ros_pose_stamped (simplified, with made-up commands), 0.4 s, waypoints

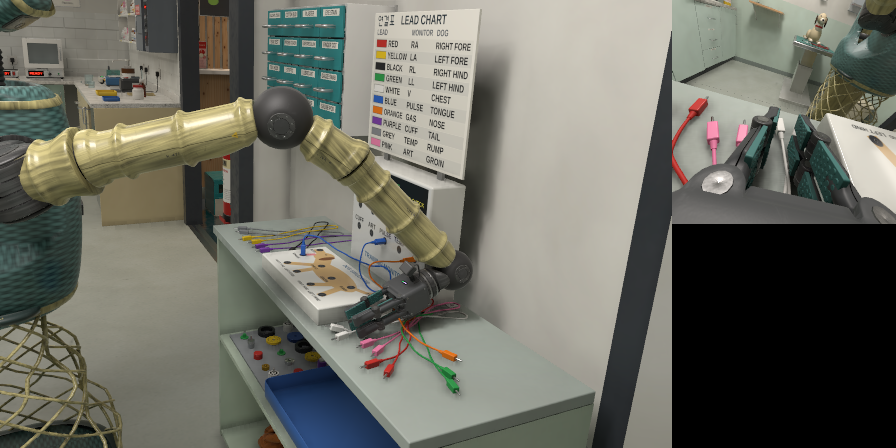R 648 -549 792, -93 6 -36, 7 100 0, 23. Base. Camera 55 -1498 1328, 47 84 -29, 88 -48 4
pose: {position: {x: 0.6480, y: -0.5490, z: 0.7921}, orientation: {x: -0.027, y: -0.823, z: -0.018, w: 0.567}}
gripper: {position: 0.0231}
base: {forward: 0.0000, left: 0.0000, turn_left: 0.000}

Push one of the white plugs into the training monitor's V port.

pose: {position: {x: 0.6473, y: -0.5489, z: 0.7931}, orientation: {x: -0.028, y: -0.823, z: -0.017, w: 0.566}}
